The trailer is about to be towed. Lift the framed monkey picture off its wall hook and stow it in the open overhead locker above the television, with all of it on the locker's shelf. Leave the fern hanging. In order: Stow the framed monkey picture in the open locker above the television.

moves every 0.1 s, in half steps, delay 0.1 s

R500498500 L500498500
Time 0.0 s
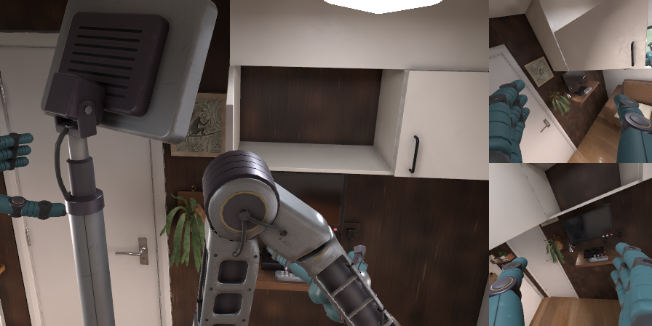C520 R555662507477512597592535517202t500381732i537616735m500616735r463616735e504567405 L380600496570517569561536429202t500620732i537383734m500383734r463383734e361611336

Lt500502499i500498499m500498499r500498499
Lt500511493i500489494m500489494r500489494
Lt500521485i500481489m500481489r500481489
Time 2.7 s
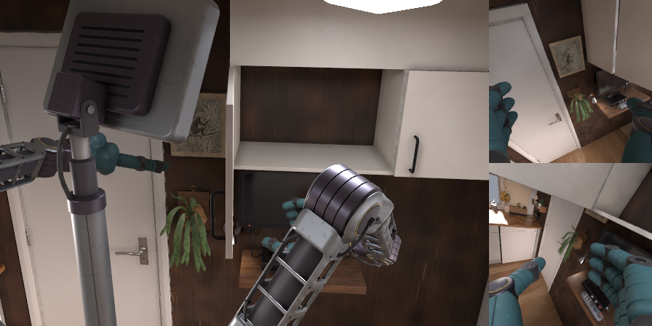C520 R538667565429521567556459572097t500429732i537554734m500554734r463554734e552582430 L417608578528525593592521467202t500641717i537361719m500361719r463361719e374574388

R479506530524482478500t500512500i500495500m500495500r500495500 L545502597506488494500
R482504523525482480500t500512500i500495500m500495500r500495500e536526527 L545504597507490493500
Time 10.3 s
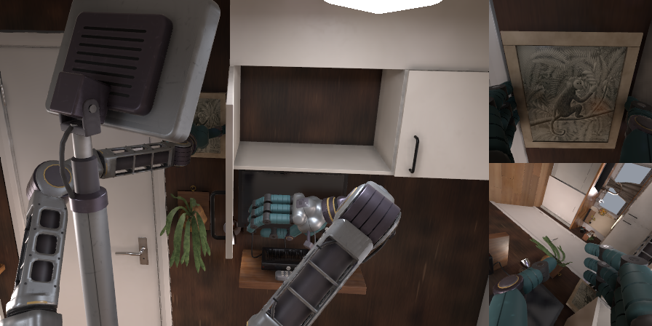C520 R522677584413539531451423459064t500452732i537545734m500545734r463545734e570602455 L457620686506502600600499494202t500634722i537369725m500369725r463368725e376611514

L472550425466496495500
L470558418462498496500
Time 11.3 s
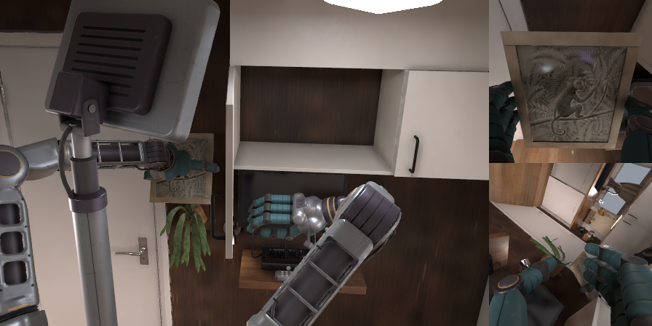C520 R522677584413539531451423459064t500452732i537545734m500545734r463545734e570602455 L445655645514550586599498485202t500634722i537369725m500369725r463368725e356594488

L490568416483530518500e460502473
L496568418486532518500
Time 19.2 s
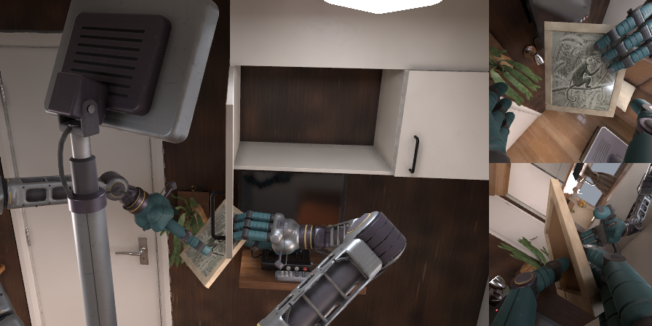C520 R504688590405507530479413454000t500482731i537511735m500511734r463511735e585624465 L452693592560570538557496418202t500647712i537356716m500356717r463356716e315622483

R569444438496518528500 L427490475e458522463
R568444436495518527500 L452494483
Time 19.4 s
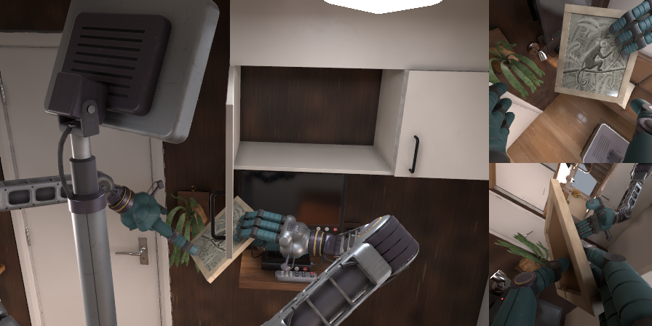C520 R510684586406501535483412456000t500482731i537511735m500511734r463511735e586623460 L445691590560570538557496418202t500647712i537356716m500356717r463356716e312623480

R568444436495518527500 L478496491
R571446436495520527500
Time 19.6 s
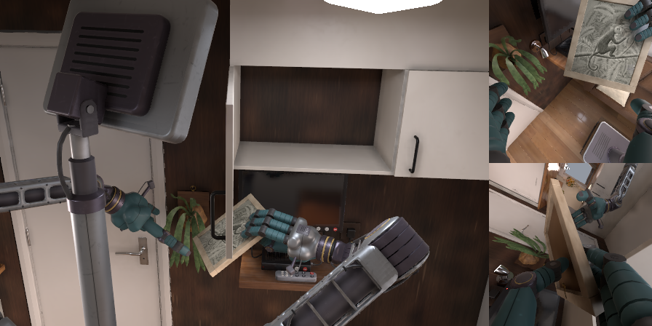C520 R519677578411492545488409460000t500482731i537511735m500511734r463511735e587616446 L439691588561570537556495417202t500647712i537356716m500356717r463356716e308624476

R570442439495520527500
R568436446500518526500
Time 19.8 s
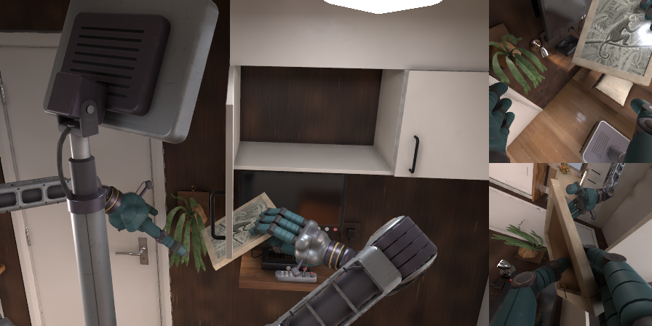C520 R527671572416486553492407464000t500482731i537511735m500511734r463511735e584610437 L439691588561570537556495417202t500647712i537356716m500356717r463356716e308625476

R565430452504518528500
R567430460507516531500 L496496498
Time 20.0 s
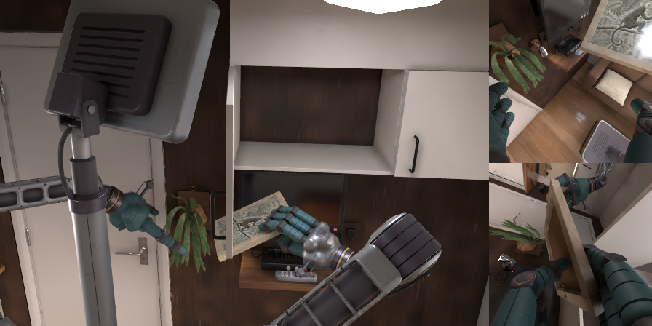C520 R533666568421482558496406465000t500482731i537511735m500511734r463511735e583608434 L439691588561571536556494417202t500647712i537356716m500356717r463356716e308625476

R574432470513514532500
R579432483515510531500
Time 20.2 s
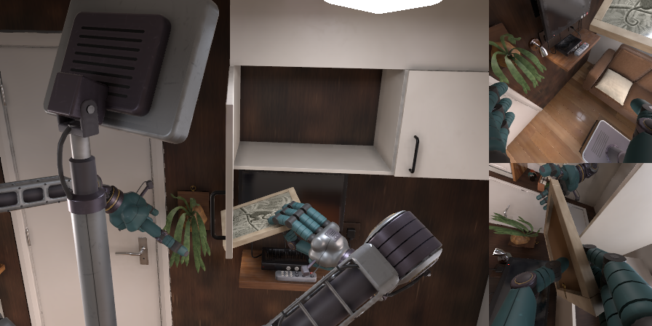C520 R540659563428474564502407464000t500483731i537511735m500511734r463511735e581605429 L439691588561571536556495417202t500647712i537356716m500356717r463356716e308625476

R579428498514506526500
R572420509513500520500
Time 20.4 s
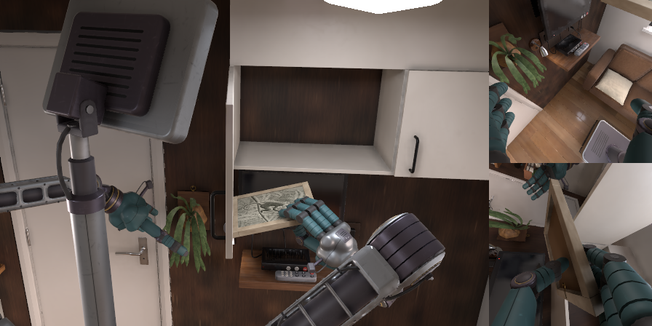C520 R549652562434465567509409461000t500482731i537511735m500511734r463511735e582605427 L439691588561571536556495417202t500647712i537356716m500356717r463356716e308625476

R559414522511498514500
R551414536508498509500
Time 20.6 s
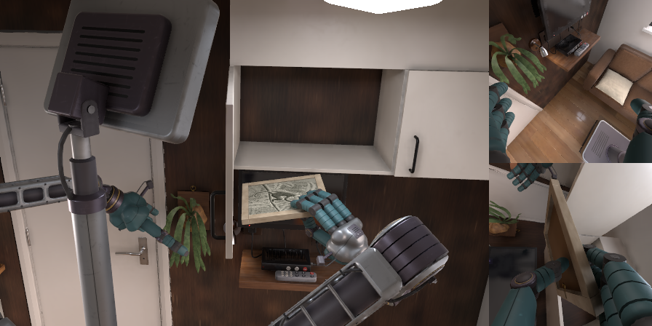C520 R557645562437459566515411458000t500482731i537511735m500511734r463511735e582606426 L439691588561571536556495417202t500647712i537356716m500356717r463356716e308625476

R544426559504498510500
R542446578499502510500
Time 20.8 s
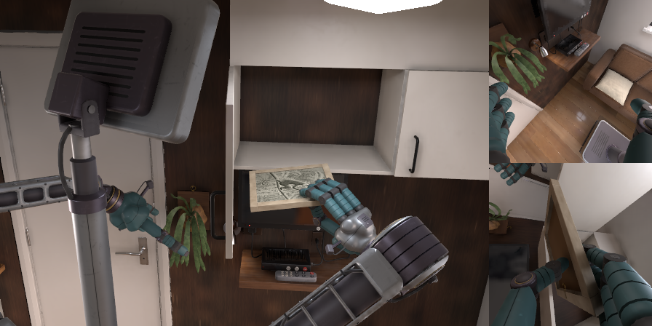C520 R564634567437456564518412456000t500483731i537511735m500511734r463511735e583607429 L439691588560571537556495417202t500647712i537356716m500356717r463356716e308624476

R540466590495504510500
R540478593491508508500
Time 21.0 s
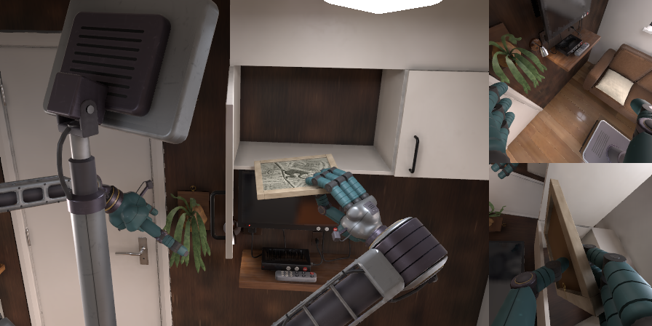C520 R568631574437455564519412457000t500483731i537511735m500511734r463511735e585609431 L439691588560571537556495417202t500647712i537356716m500356717r463356716e308624476

R537478590486510509500
R532476577486512509500
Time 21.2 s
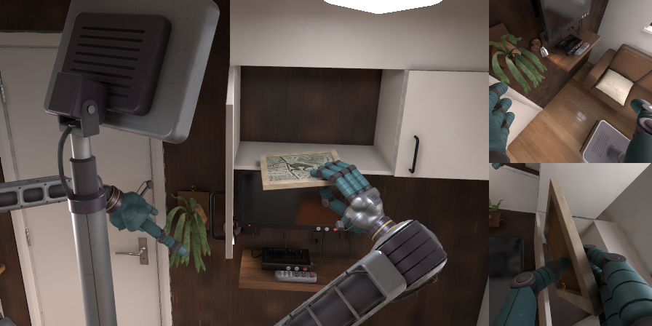C520 R574629587439457567521410461000t500483731i537511735m500511734r463511735e587614438 L439691588560571537556495417202t500647712i537356716m500356717r463356716e308624476

R521474556488510507500
R512478535492510505500
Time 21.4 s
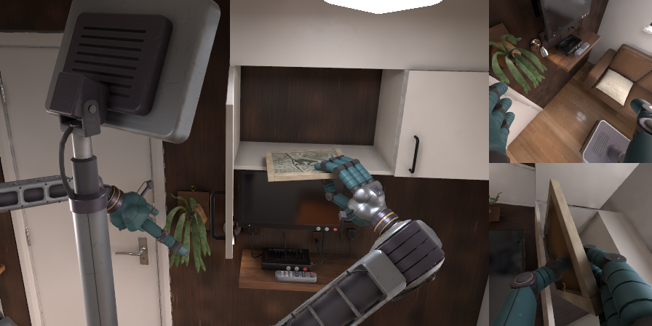C520 R577627593441459570522409465000t500483731i537511735m500511734r463511735e587614439 L439691588560571537556495417202t500647712i537356716m500356717r463356716e308624476

hold
R498492504
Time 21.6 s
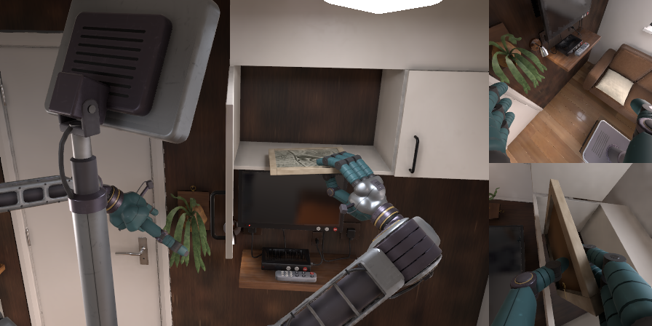C520 R579625598444461573522408468000t500483731i537511735m500511734r463511735e586613440 L439691588560571537556495417202t500647712i537356716m500356717r463356716e308624476

R494496499499502503500
hold
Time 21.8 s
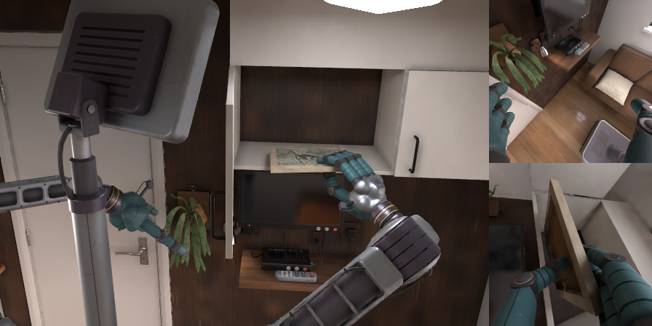C520 R579625598444461574522408468000t500483731i537511735m500511734r463511735e586613440 L439691588560571536556495417202t500647712i537356716m500356717r463356716e308624476

R496494498502502503500r500489495
hold
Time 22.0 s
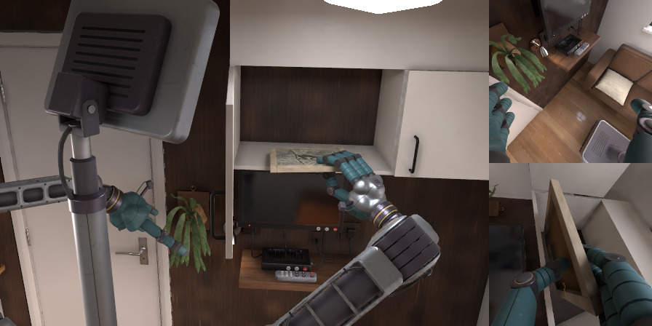C520 R579625598445462574522408469000t500483731i537511735m500511734r463511735e585612440 L439691588560571536556495417202t500647712i537356716m500356717r463356716e308624476

hold
hold
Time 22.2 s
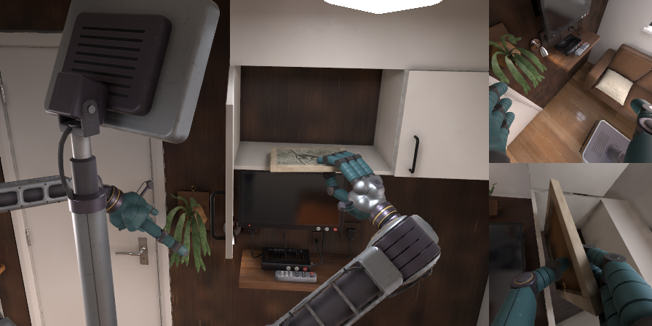C520 R579625598446461574523408468000t500482731i537511735m500511734r463511735e586612440 L439691588560571536556495417202t500647712i537356716m500356717r463356716e308624476

R496494498503498501500
R493494497 L497496495
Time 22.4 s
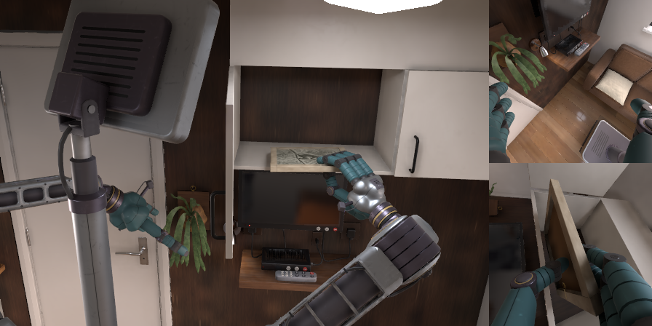C520 R579625598445461574523408468000t500483731i537511735m500511734r463511735e586613440 L439691588560571536556495417202t500647712i537356716m500356717r463356716e308624476

L497496495
hold
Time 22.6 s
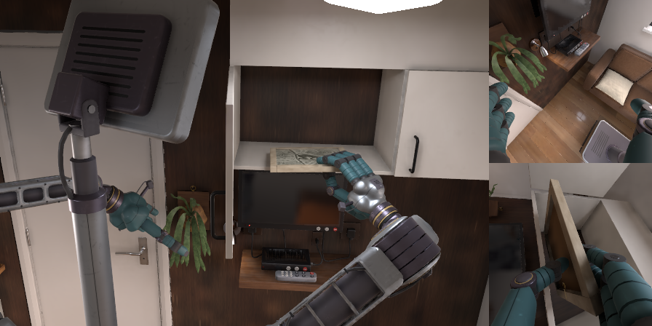C520 R579626598445461574523408468000t500482731i537511735m500511734r463511735e586613440 L439691588560571536556495417202t500647712i537356716m500356717r463356716e308624476

L495496496
hold
